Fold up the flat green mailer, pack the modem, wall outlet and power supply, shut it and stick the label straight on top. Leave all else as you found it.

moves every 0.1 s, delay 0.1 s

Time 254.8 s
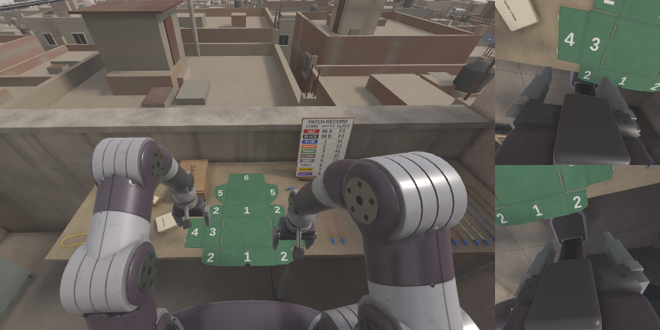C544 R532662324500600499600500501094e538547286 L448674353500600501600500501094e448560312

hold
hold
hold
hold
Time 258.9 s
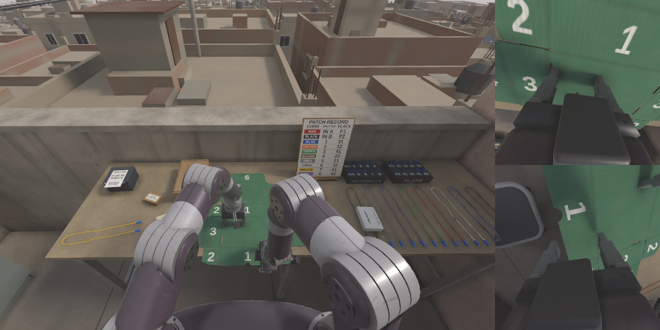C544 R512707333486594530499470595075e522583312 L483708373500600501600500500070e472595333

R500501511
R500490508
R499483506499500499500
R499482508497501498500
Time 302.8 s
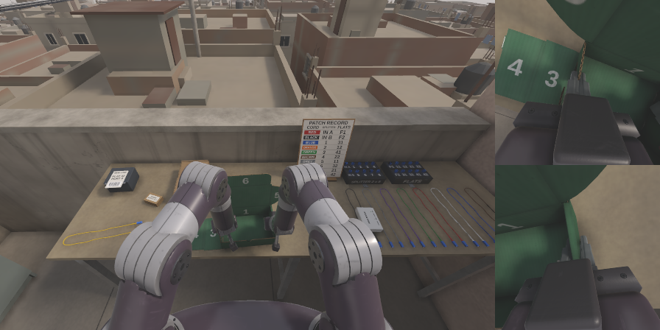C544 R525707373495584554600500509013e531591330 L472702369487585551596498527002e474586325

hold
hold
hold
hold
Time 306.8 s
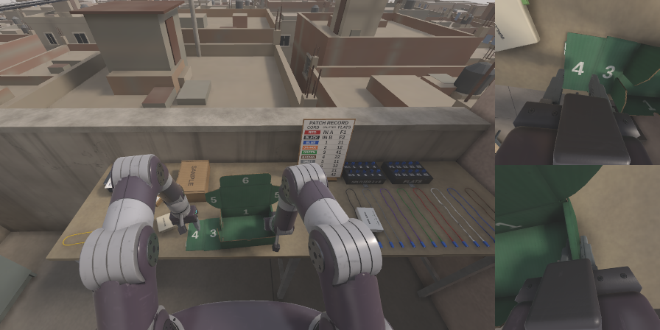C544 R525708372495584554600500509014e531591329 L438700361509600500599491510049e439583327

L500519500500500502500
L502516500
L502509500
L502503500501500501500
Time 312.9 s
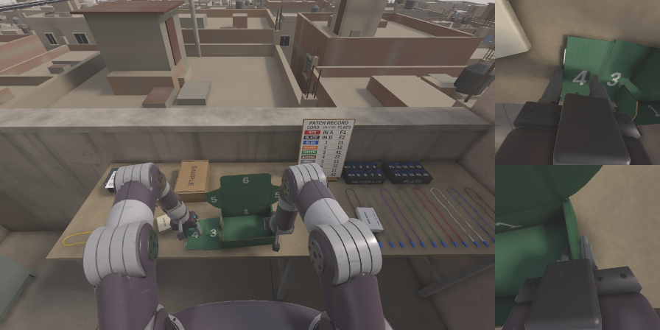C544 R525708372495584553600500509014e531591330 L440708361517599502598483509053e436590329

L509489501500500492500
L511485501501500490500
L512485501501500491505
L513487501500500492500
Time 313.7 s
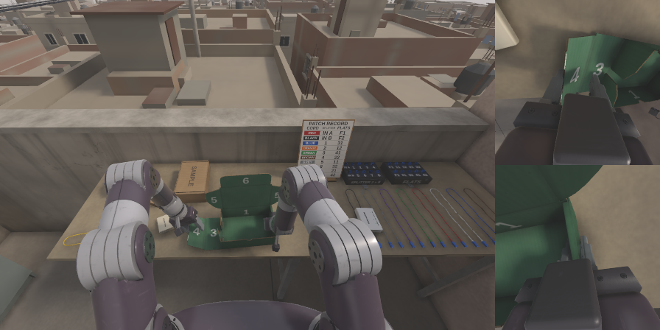C544 R525709373495584553600500508014e531592330 L443701362530595502595470509050e434586328

L501499500500500500493
L501499500
hold
hold
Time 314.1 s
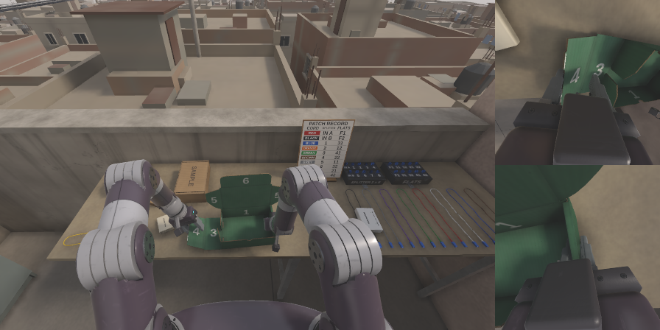C544 R525709373495584553600500508014e531592329 L443701362531595502595469509051e434586327

L504500500500500502500
L506499500500500504500
L509497500499500508500
L511496501499500511500
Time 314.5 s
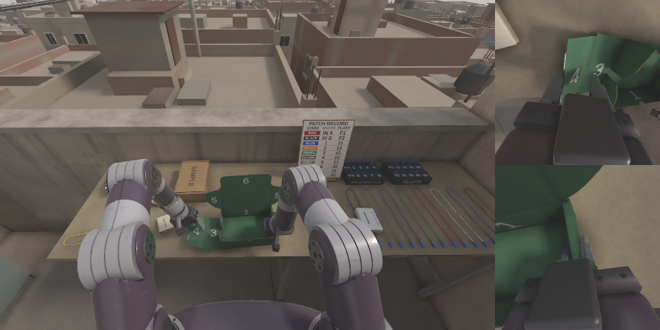C544 R525709373495584553600500508014e531592329 L444701362528596502596472509051e436586327

L515496501499500511500
L518496502499500510500
L517497501499501509500
L514499501499500506500
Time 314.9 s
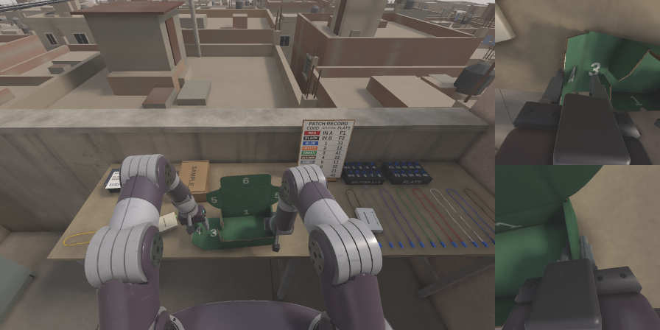C544 R525709373495584553600500508014e531592329 L449699362513599501599487509051e445582328

L508500501499500503500
hold
hold
L494498500500500499500
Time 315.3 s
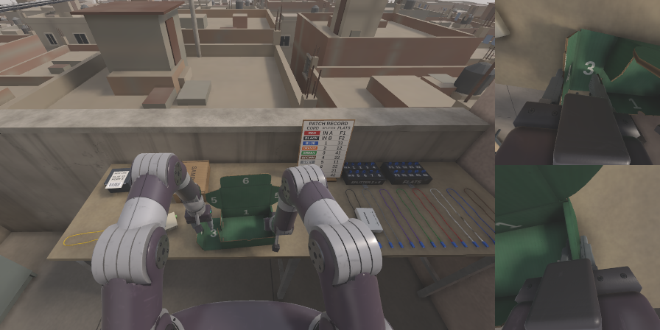C544 R525709373495584553600500509014e531592329 L453699362507600500599493509051e449581328

L486497499500500497500
L477496498501500496500
L473495498501500495490
L474496498500500496500
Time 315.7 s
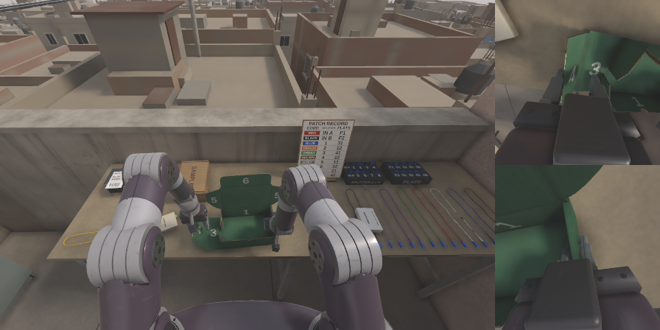C544 R525709372495584553600500509014e531592329 L447698362511599500599489509050e444580328

L479498499500500497484
L482501499500500497500
L482503499500500496485
L482504498500500496500
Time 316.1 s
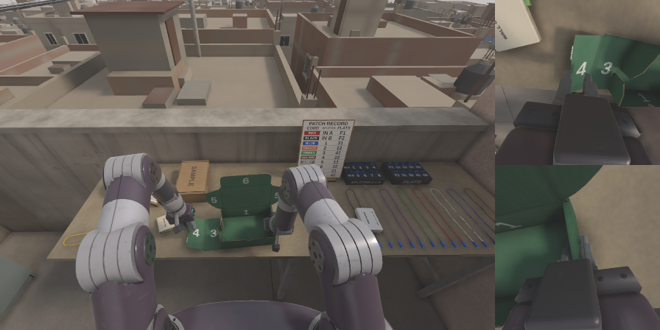C544 R525709372495584553600500509014e531592329 L437697361516599501598484509025e436581326

L483505498501500496490
L486510498501500496500
L490517500501500496500
L496523500500500495500
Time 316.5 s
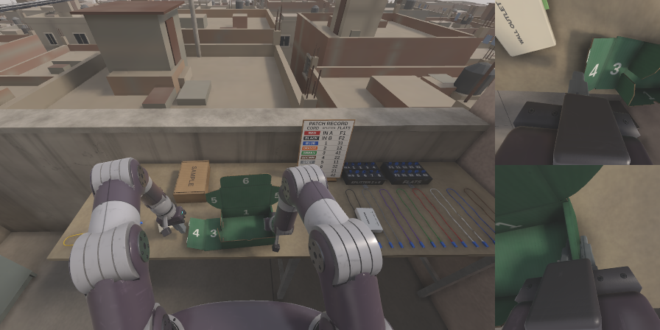C544 R525709372495584553600500509014e531592329 L430699360523597502597477508000e428584326

L502524500500499495500
L509518501501499496500
L514509501501500497500
L511502501
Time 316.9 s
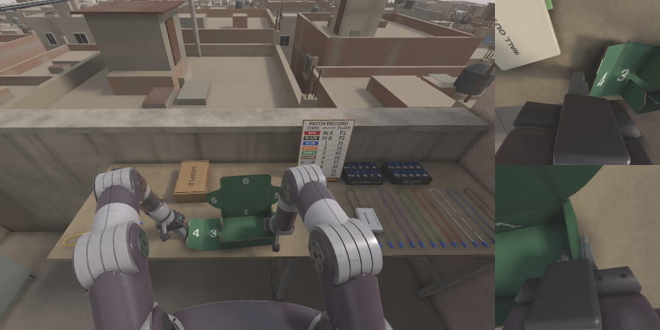C544 R525709372495584553600500509014e531592329 L430709360530595502595470509000e425593327

hold
hold
hold
L503492501500500499500
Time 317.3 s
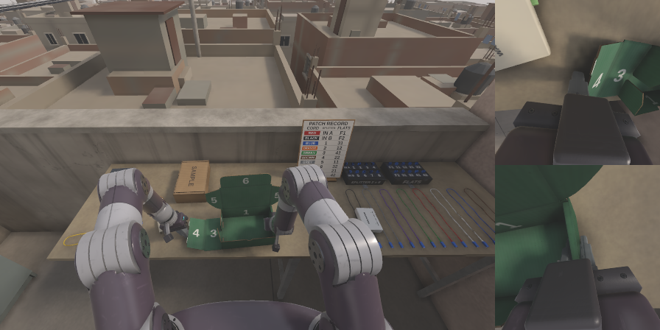C544 R525709373495584553600500509014e531592329 L432709360531595502595469508000e426594328

L505482502500500497526
L508470503500500496500
Re499512507 L512462502500501495540e502486495
L521460504500501496537
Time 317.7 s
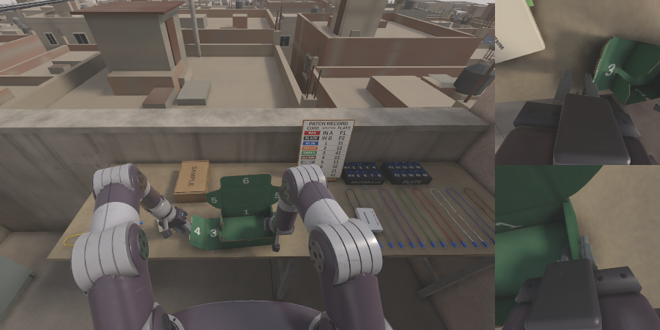C544 R525709373495584553600500509014e531592330 L435700361535594503593465508039e426589327

L531463504500500498528
L541474503500500498500
L547487504500500497500
L545499504
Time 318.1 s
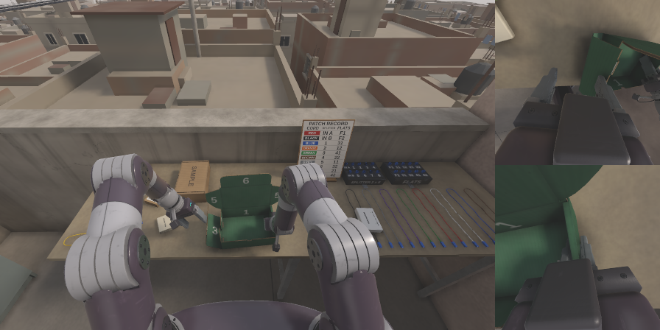C544 R525709373495584553600500509014e531592331 L448687363538592503592462508075e434578323

L540506503500500498500
L534511502
L529515502500501500494
L523516501500501502500
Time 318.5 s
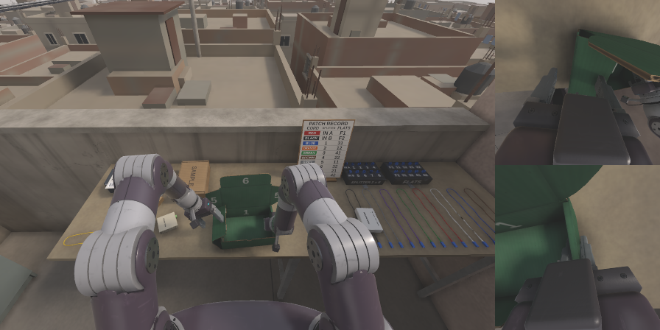C544 R525709372495584553600500509014e531592330 L464690364540592504591460508073e443579324

L518515501500500505495
L511511501500500510500
L506506501501500514496
L504503501502500515500
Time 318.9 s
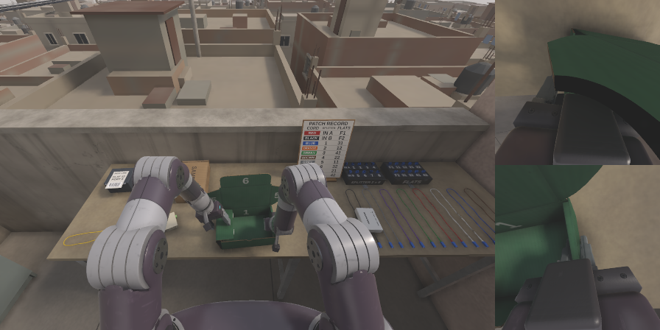C544 R525709372495584553600500509014e531592330 L470695364531595504595469508060e451582326

L503503501502499514496
L502503502502499513500
L502502502503500512493
L502504503505500510500
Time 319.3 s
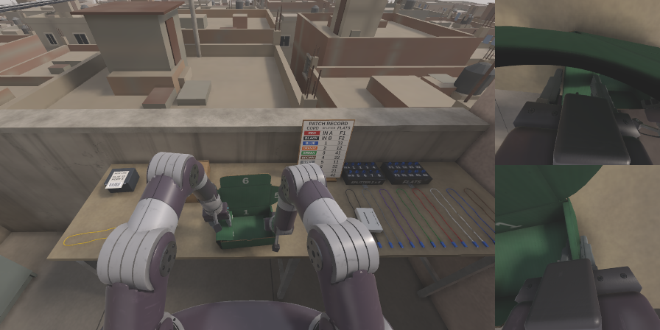C544 R525709373495584553600500509014e531592331 L472696365512599507599488508052e459580327

L500508504508499507491
L499511507513499503500
L495515510517500500484
L493516511518501498500
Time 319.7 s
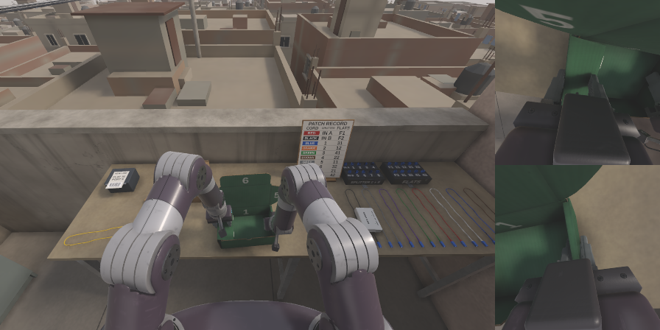C544 R524709374495584553600500508014e530592332 L472696367505597522599493508042e463578326

L491515510519501497489
L491509509520500497500
L491508507519499499494
L492509507513498504500
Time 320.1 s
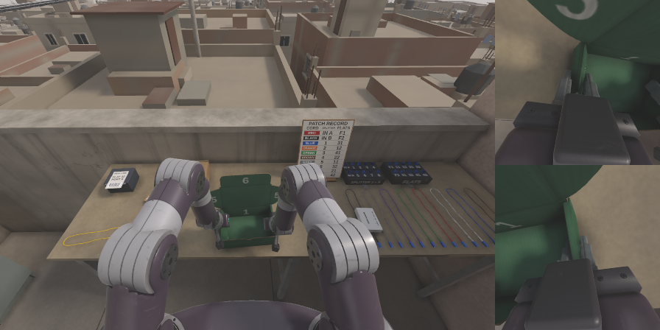C544 R524709373495584553600500508014e530592331 L471701370510587547599486504021e462583326

L491509505506497510496
L491508503502496512500
L492507502500497510479
hold
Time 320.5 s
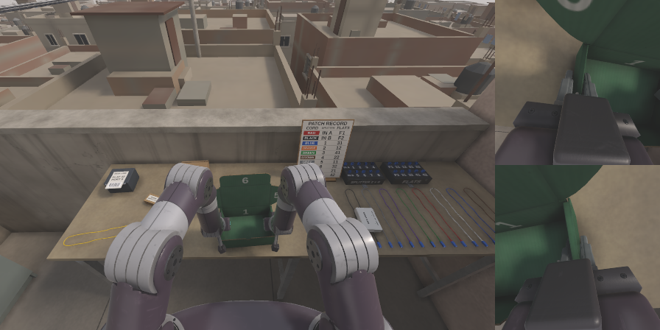C544 R524709373495584553600500508014e530592331 L469703371499583556600496507014e465588326

hold
hold
hold
L493508501
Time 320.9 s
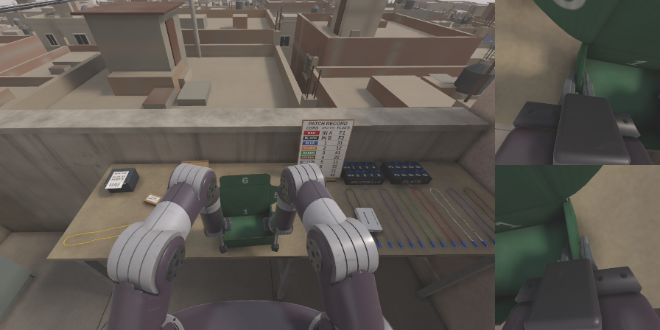C544 R524709373495584553600500508014e530592331 L469703371497583556600499508013e467588326

L493510501
L493513501
L493515500
L493515500
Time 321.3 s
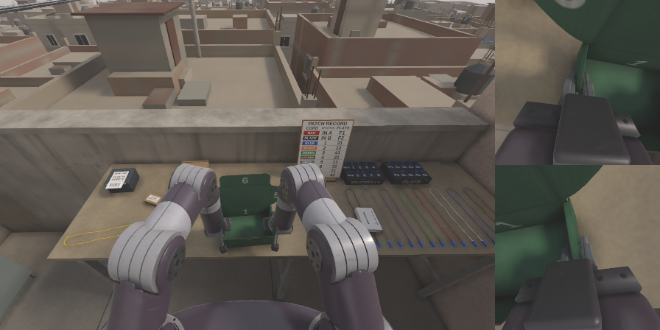C544 R524709374495584553600500508014e530592331 L469704372497583556600499507014e467589327

hold
hold
hold
hold
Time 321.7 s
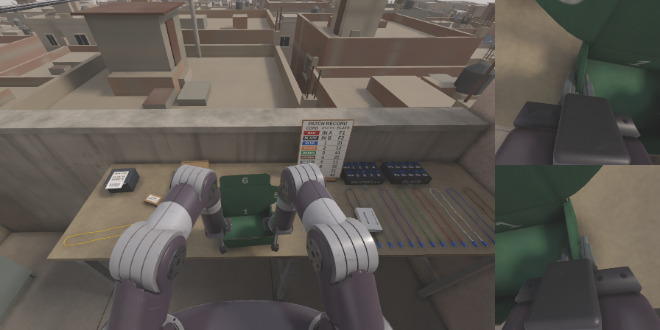C544 R524709373495584553600500508014e530592331 L469705372496583556600500508013e468590327

hold
hold
hold
hold
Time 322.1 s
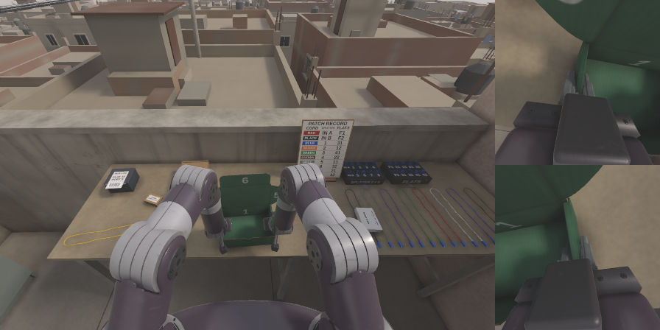C544 R524709373495584553600500508014e529592331 L469705372496583556600500508013e468590327

L497512500499499500505
L499514501
L500514501499499500500
L500513501
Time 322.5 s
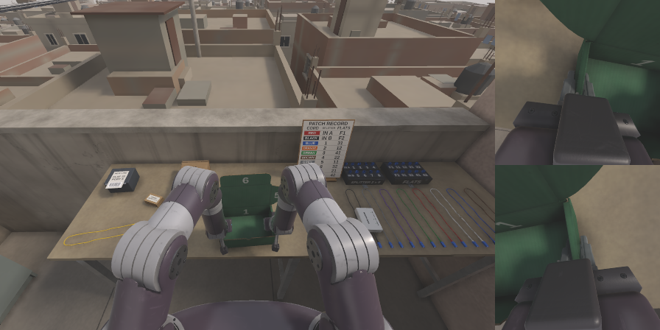C544 R525709373495584553600500508014e531592331 L470706372496583556600500508013e469591327

L500516501
L500517501
L500516501
hold
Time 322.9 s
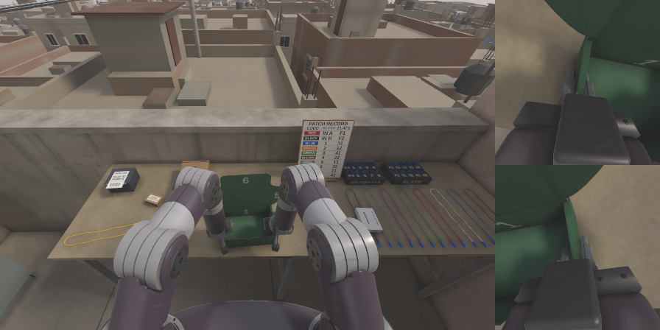C544 R525709374495584554600500508014e531592332 L470708372495584554600500509014e469592328

hold
R502505499504499501515 L498507501503500500515
R503500498505499502520 L497501501504501499520
R502496497505498503500 L497497501504502495500
R502494497505497504500 L498496499503502492500
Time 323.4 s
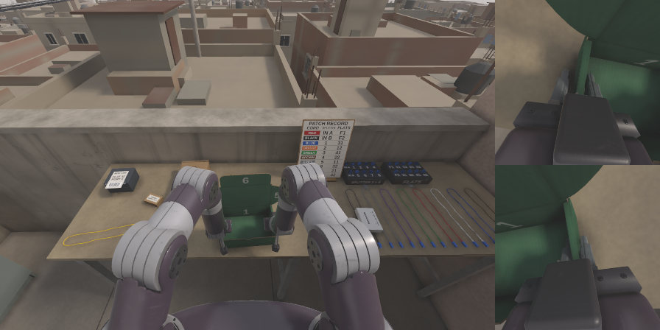C544 R525708372495584554600501508014e531591329 L470707370497584554600499508034e468591326

R501495498 L498497498502503491500
R501496499502499502500 L499497498502503492500
R501492498498499501500
R501484498495499500500 L499498499500500498500
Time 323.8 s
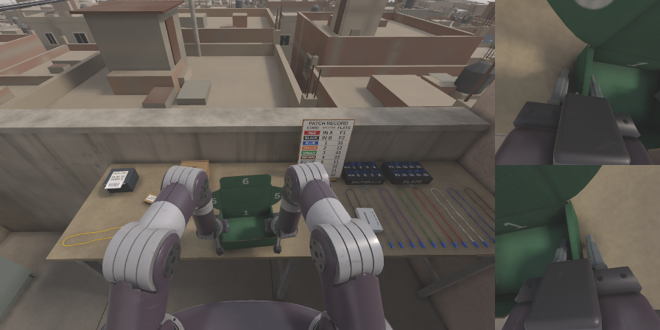C544 R525707371491582556599504510034e532590329 L469706370508582556599487505034e462590326

R501474495491500499500 L500491497497500500500
R503466491486500498500 L499483494494500501500
R506463486483500497500 L499474490490500502500
R512466484483501496500 L498467488486500503500
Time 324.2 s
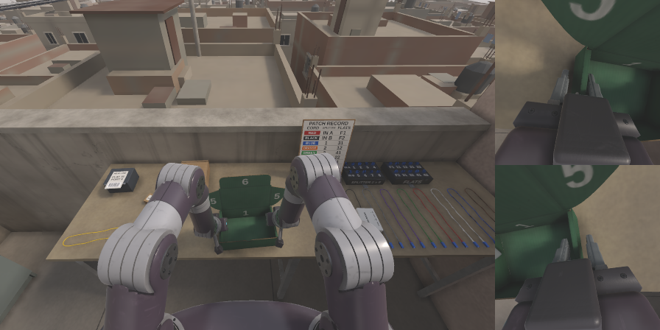C544 R525697369492589545599504510034e534578324 L469702369509584553599486505034e461586324

R524476487488502496500e513478486 L497467487485501504500
R535486491494502497500e520491487 L496471487485502504500e497468491
R542493495497502497504e524499486 L492477486487504504500e495474498
R548495498498503497500e527502489 L481485487490510506500e489482501
